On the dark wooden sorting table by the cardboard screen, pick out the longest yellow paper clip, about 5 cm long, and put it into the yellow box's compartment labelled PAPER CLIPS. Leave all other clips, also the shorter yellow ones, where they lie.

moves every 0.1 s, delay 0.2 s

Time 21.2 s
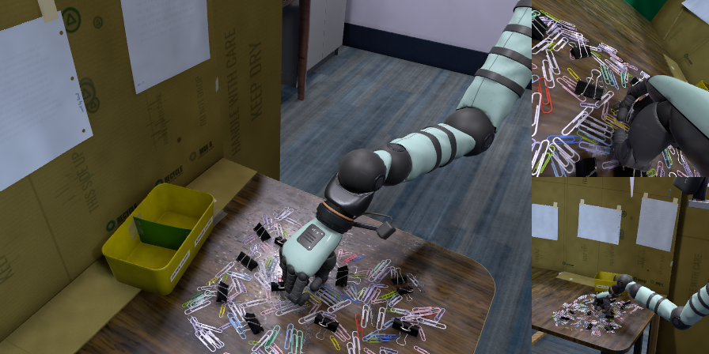C539 R516670380497600497423496436003t515533608i522559609m505544574r489540566l473537559e600633453

hold
hold
hold
hold
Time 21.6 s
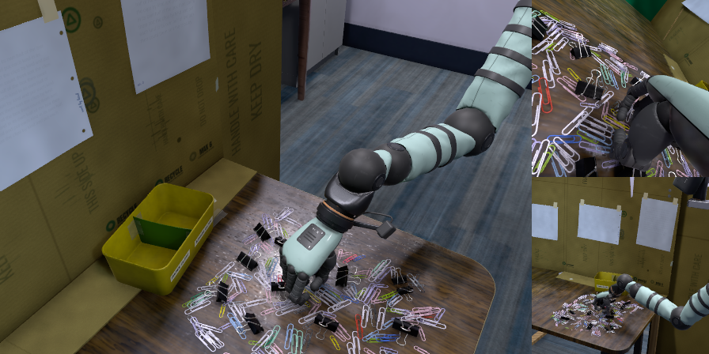C539 R516670380497600497423496436003t515533608i522559609m505544574r489540566l473537559e600633453

hold
hold
hold
Rt500502500i500499500
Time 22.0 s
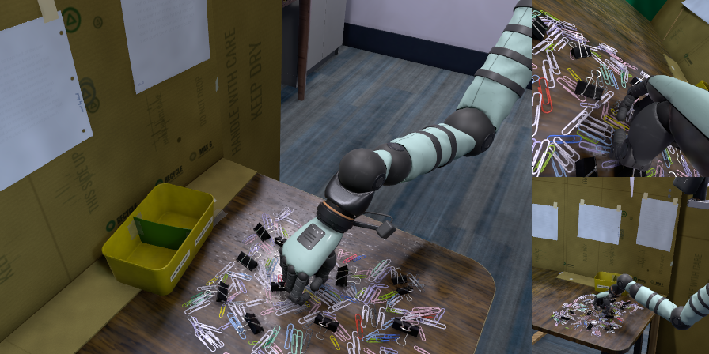C539 R516670380497600497423496436003t515533608i522559609m505544574r489540566l473537559e600633453

Rt500505500i499495500
hold
Rt500504500i500495500
Rt500498500i500500501
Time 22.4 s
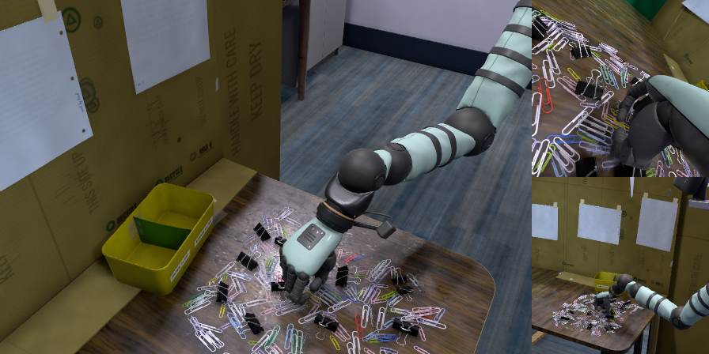C539 R516670380497600497423496436000t515536608i522557609m505544574r489540566l473537559e600633453

R501501501t501501499i500498499m500500499r500500499l500500499
Rt501503498i500497498m500500497r500500497l500500497
R501499500t501504498i500496498
R500497500m500500497r500500497
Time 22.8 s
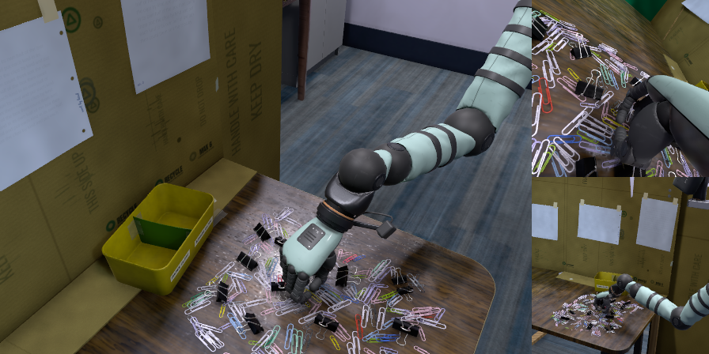C539 R516670380497600497423496436000t516537608i522555609m505544574r489540566l473537559e600633453

R500495500t500503499m500500497r500500497l500500498
R499494500i500498500m500500497l500500498
R499494500m500500497r500500497l500500498
R500494500t500502500m500500497r500501497l500501498
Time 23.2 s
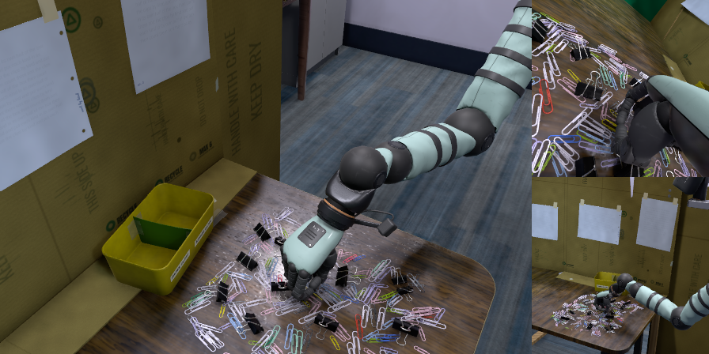C539 R517668380497600497423496436000t516540607i521552608m505544570r489540562l473537556e600633453

Ri500498499m500500497
Rt500503500m500500497
Rt500503499i500497499m500501498r500501499l500501499
Rr500501499l500501499
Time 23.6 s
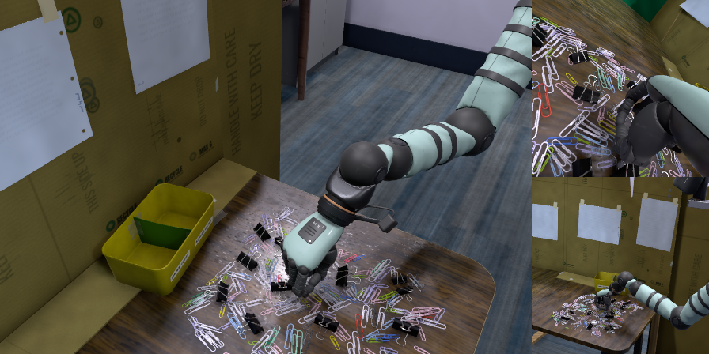C539 R517667380497600497423496436000t516540607i521551609m505544567r488541559l473538554e600633453

Rt500501499i500499499m500500501r500501500
R501502500t500497500i500504500m500499505r500499504l500499503
R501503500t500493501i501508501m500498508r500498507l500499505
R501504500t500493501i501508501m500499508r500498507
R500504500m500500505r500499505l500499504
R500504500
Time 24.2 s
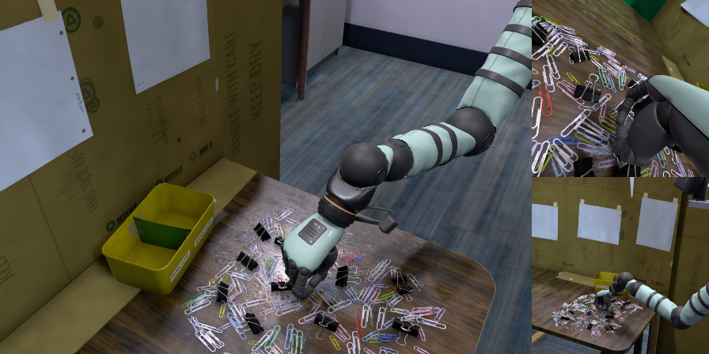C539 R517667380497600497423496436000t515538607i522554609m505543569r489541561l473538555e600633453

hold
hold
hold
hold
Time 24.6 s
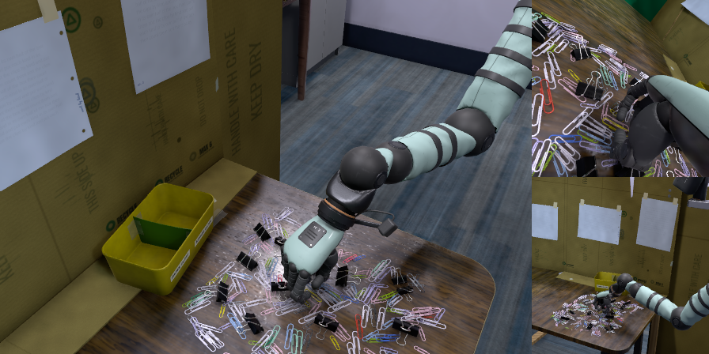C539 R517669380497600497423496436004t515533608i522560610m505543574r489540566l473537559e601633453

R500501501
R500502501
R499503500
R499503500
R500502500
R501503500
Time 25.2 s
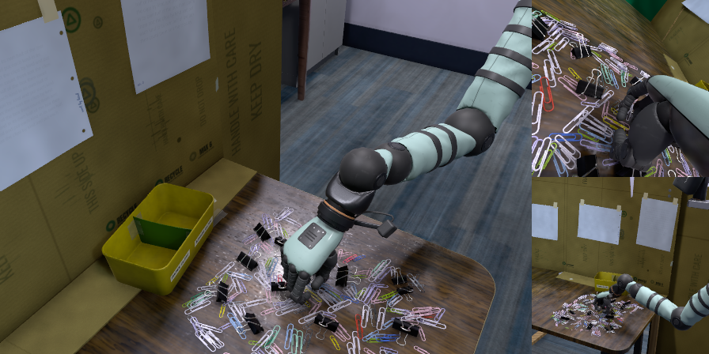C539 R517670380497600497423496436003t515533608i522560610m505543574r489540566l473537559e601633453

R501504500
R501505500
R501500500
hold
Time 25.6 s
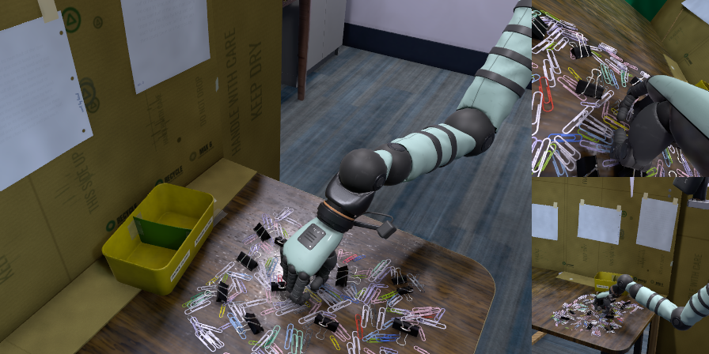C539 R517670380497600497423495436003t515534608i522559609m505543574r489540566l473537559e601634453

hold
Ri500500501
hold
hold
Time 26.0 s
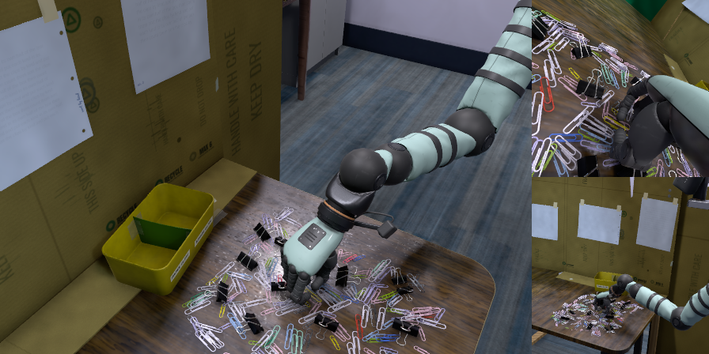C539 R517670380497600497423496436003t515533608i522559609m505543574r489540566l473537559e601634453

R499501500
R499501499t500502500i500499500
R498501499
R498501499t501504498i500497498m500500497r500500498l500501498
R499501499t501504499i500497499r500500497l500500497
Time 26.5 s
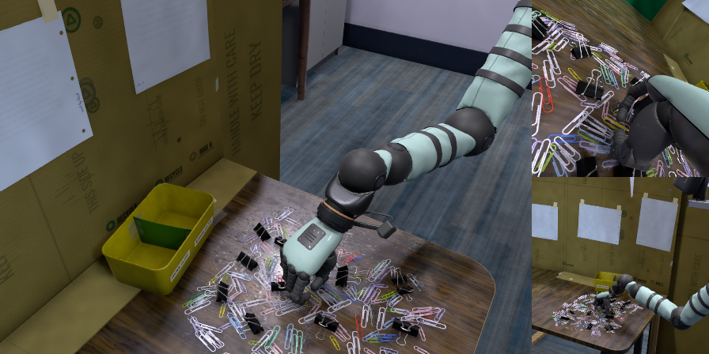C539 R516670380497600497423496436002t515533608i522558609m505543574r489540566l473537559e600633453

Ri500497499m500500497r500500497
Rm500500497r500500497l500500498
Rt500502500i500498500m500500497r500500497l500500498
R500500500m500500497r500500497l500500498
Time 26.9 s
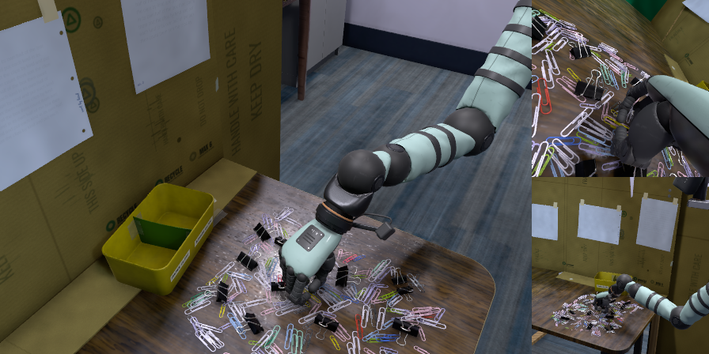C539 R516670380497600497423496436000t516537607i522556608m505543571r489540564l473538557e600633452

Rt500501500i500499500m500500497r500501497l500501498
Rm500501498r500501499
R499500499m500501500r500501500l500501500
Ri500500501m500500502r500500502l500500502
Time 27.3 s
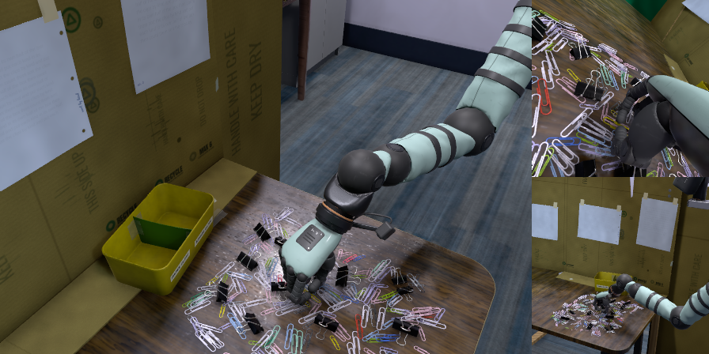C539 R516670380497600497423496436000t516537608i522555609m505543567r489540559l473538554e600633452

R499500499t499500500
Rt500499500i500501500m500500499r500499500l500500499
R500500500t500499500i500500499r500500499
Ri500501499
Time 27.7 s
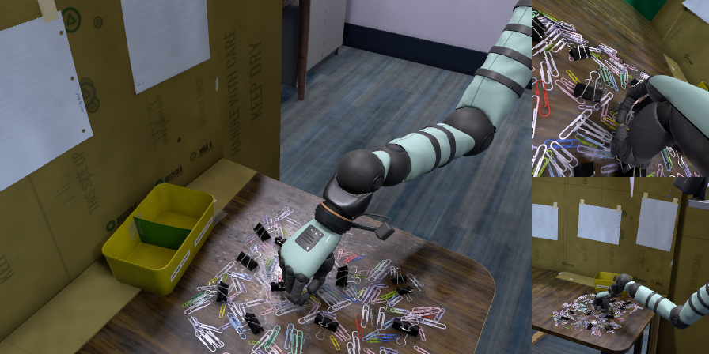C539 R516670379497600497423496436000t515538607i522555609m505544568r489541561l473538555e600633452

Rt500498500i500501500
Ri500503501m500499503r500500502l500499503
Rt500498501i500503501m500499505r500500504l500499504
Rt500498501m500500506r500500505l500499505
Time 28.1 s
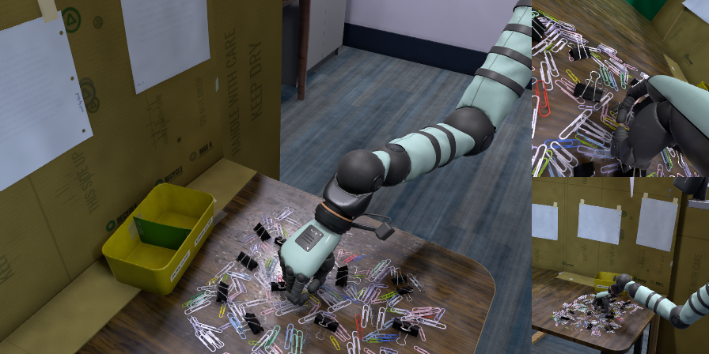C539 R516670379497600497423496436000t516536608i522556608m505544567r489541560l473539553e600632452

hold
Ri500501500m500501503r500500502l500500502
hold
Rm500500501
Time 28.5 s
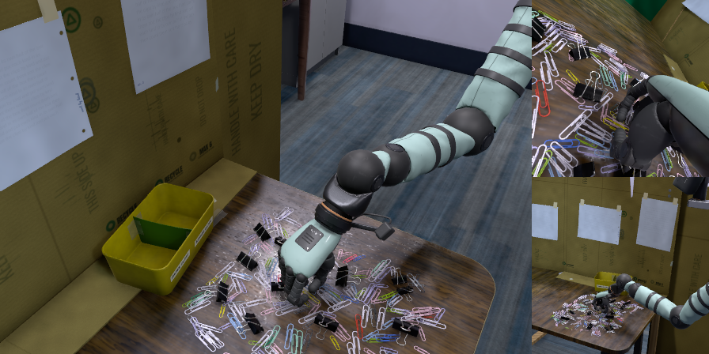C539 R516670379497600497423496436002t516534608i522559609m505544573r489540565l473537559e600632452

hold
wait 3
R499500499
hold
R499500498
